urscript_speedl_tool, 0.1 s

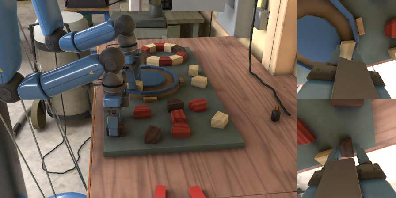R -107 606 935, -1 100 0, -10 0 -100, 57. L -53 587 1201, 15 99 -7, -41 0 -91, 38. Base. Camera 657, 0 48 88, 100 1 0

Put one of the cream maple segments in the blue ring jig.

speedl(in_tool([0.000, 0.000, 0.000, 0.00, 0.00, 0.00]), a=5) # right
rq_move(100) # right
speedl(in_tool([0.007, 0.001, -0.039, 0.00, 0.00, 0.00]), a=5) # left
rq_move(177) # left
set_base([0.000, 0.000, 0.00])
